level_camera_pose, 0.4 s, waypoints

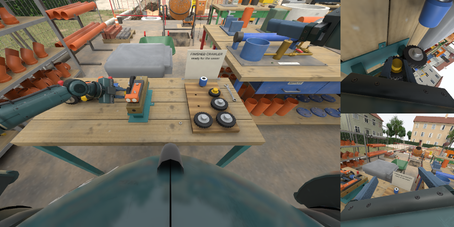R 277 44 325, -35 7 93, 86 -36 35, 110. L -241 391 467, 53 62 58, 0 -68 73, 26. Base. Head 0 50. Camera 1295, 0 77 64, 100 0 0
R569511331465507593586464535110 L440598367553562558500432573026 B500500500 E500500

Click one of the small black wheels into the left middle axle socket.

L444598366554562557501431573000
